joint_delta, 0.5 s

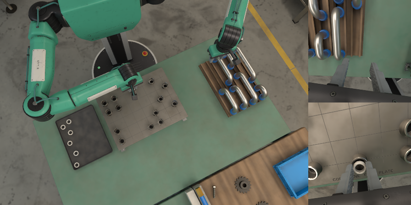R joints 92 17 -99 118 -92 82 -87, 413 15 966, 0 -1 -100, 14 -99 1, 24. L joints 103 84 -92 121 97 -98 37, 434 442 1077, 0 0 -100, 0 -100 0, 42. Torso joints 659. Base. Camera 784 20 2081, -23 7 -97, 32 95 -1

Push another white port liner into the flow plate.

R496495484497487489503511 L497501498500497504499500 T503 B500500500
